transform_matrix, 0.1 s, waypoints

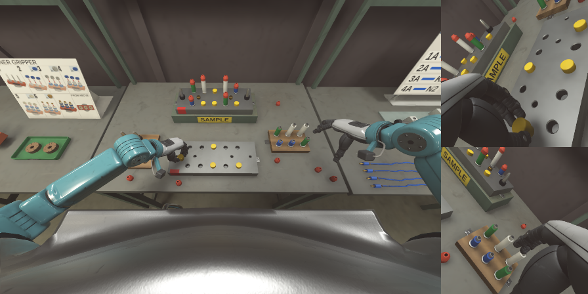R 360 -367 202, 0 0 -100, 98 20 0, 96, tips 15 -12 123, 23 106 124, 6 106 125. L 366 167 91, 0 0 -100, -82 57 0, 16, tips 16 -32 123, 24 -64 125, 6 -64 125. Base. Head 0 60. Camera 97 0 636, 50 0 -87, 0 -100 0
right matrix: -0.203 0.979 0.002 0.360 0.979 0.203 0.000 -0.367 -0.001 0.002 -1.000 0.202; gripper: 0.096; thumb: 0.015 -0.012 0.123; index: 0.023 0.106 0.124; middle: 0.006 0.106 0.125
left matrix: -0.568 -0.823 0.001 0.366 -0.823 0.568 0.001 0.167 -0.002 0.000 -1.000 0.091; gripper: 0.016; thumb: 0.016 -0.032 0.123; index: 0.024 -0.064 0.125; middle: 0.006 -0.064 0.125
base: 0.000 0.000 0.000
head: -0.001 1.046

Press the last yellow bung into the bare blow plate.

right matrix: -0.205 0.979 0.005 0.361 0.979 0.205 0.005 -0.367 0.004 0.006 -1.000 0.201
left matrix: -0.548 -0.837 0.001 0.359 -0.837 0.548 0.001 0.136 -0.002 0.000 -1.000 0.090; gripper: 0.002; thumb: 0.017 -0.050 0.117; index: 0.023 -0.055 0.122; middle: 0.006 -0.056 0.121
head: 0.005 1.045
